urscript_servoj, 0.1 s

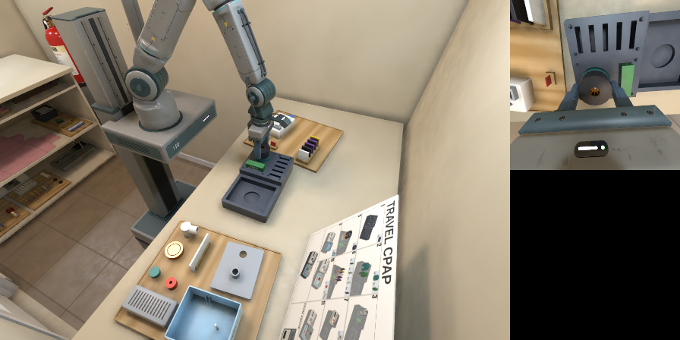R joints -20 31 -15 125 19 26 -12, 464 50 94, 1 1 -100, 1 -100 -1, 58. Torso joints 536. Base. Camera 749 -572 679, -32 63 -71, 90 43 -2
servoj([-0.3485, 0.5360, -0.2700, 2.1786, 0.3355, 0.4577, -0.2022])
rq_move(121)
set_torso([0.536])
set_base([0.000, 0.000, 0.0000])

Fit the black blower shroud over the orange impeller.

servoj([-0.3447, 0.5436, -0.2653, 2.1781, 0.3387, 0.4507, -0.2048])
rq_move(144)
set_base([0.000, 0.000, 0.0001])
